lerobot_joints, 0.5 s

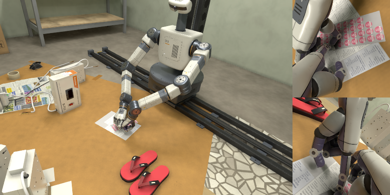R joints 38 16 -66 66 8 -24 41, 635 7 15, 28 17 -94, 82 48 33, 27, tips 16 17 106, 16 76 108, 7 43 74, -10 40 66, -21 39 60. L joints 68 12 -102 47 94 -53 -41, 607 96 25, -10 40 -91, -24 88 41, 1, tips 33 -78 95, 26 -146 93, 5 -40 64, -10 -38 59, -22 -38 55. Torso joints 17. Base. Camera 1328 777 962, -65 -53 -55, -67 74 7
{"right_j1.pos": 38.2, "right_j2.pos": 15.7, "right_j3.pos": -66.5, "right_j4.pos": 66.0, "right_j5.pos": 7.9, "right_j6.pos": -23.6, "right_j7.pos": 41.4, "right_grip.pos": 29, "right_thumb_x.pos": 15.8, "right_thumb_y.pos": 17.3, "right_thumb_z.pos": 106.4, "right_index_x.pos": 16.0, "right_index_y.pos": 76.3, "right_index_z.pos": 108.0, "right_middle_x.pos": 6.6, "right_middle_y.pos": 43.4, "right_middle_z.pos": 74.1, "right_ring_x.pos": -9.8, "right_ring_y.pos": 39.8, "right_ring_z.pos": 66.2, "right_little_x.pos": -21.3, "right_little_y.pos": 38.7, "right_little_z.pos": 59.7, "left_j1.pos": 68.3, "left_j2.pos": 12.2, "left_j3.pos": -102.3, "left_j4.pos": 47.3, "left_j5.pos": 94.2, "left_j6.pos": -53.5, "left_j7.pos": -41.2, "left_grip.pos": 1, "left_thumb_x.pos": 32.8, "left_thumb_y.pos": -77.7, "left_thumb_z.pos": 94.9, "left_index_x.pos": 26.1, "left_index_y.pos": -146.5, "left_index_z.pos": 92.7, "left_middle_x.pos": 5.1, "left_middle_y.pos": -40.1, "left_middle_z.pos": 64.4, "left_ring_x.pos": -10.0, "left_ring_y.pos": -38.0, "left_ring_z.pos": 58.7, "left_little_x.pos": -22.2, "left_little_y.pos": -37.5, "left_little_z.pos": 54.7, "t1.pos": 17.4, "forward.pos": 0.0, "left.pos": 0.0, "turn_left.pos": 0.0}

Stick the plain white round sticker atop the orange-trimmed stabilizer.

{"right_j1.pos": 38.2, "right_j2.pos": 15.6, "right_j3.pos": -66.5, "right_j4.pos": 65.9, "right_j5.pos": 8.0, "right_j6.pos": -23.5, "right_j7.pos": 41.3, "right_grip.pos": 28, "right_thumb_x.pos": 15.9, "right_thumb_y.pos": 17.8, "right_thumb_z.pos": 106.6, "right_index_x.pos": 15.9, "right_index_y.pos": 76.3, "right_index_z.pos": 107.9, "right_middle_x.pos": 6.6, "right_middle_y.pos": 43.3, "right_middle_z.pos": 74.1, "right_ring_x.pos": -9.8, "right_ring_y.pos": 40.0, "right_ring_z.pos": 65.4, "right_little_x.pos": -20.8, "right_little_y.pos": 38.8, "right_little_z.pos": 59.1, "left_j1.pos": 68.2, "left_j2.pos": 11.7, "left_j3.pos": -102.8, "left_j4.pos": 46.5, "left_j5.pos": 93.8, "left_j6.pos": -53.9, "left_j7.pos": -40.9, "left_grip.pos": 0, "left_thumb_x.pos": 32.7, "left_thumb_y.pos": -78.1, "left_thumb_z.pos": 94.1, "left_index_x.pos": 26.7, "left_index_y.pos": -130.7, "left_index_z.pos": 109.1, "left_middle_x.pos": 5.2, "left_middle_y.pos": -39.3, "left_middle_z.pos": 64.6, "left_ring_x.pos": -10.1, "left_ring_y.pos": -38.0, "left_ring_z.pos": 58.5, "left_little_x.pos": -22.0, "left_little_y.pos": -37.5, "left_little_z.pos": 54.7, "t1.pos": 17.1, "forward.pos": 0.0, "left.pos": 0.1, "turn_left.pos": 0.0}
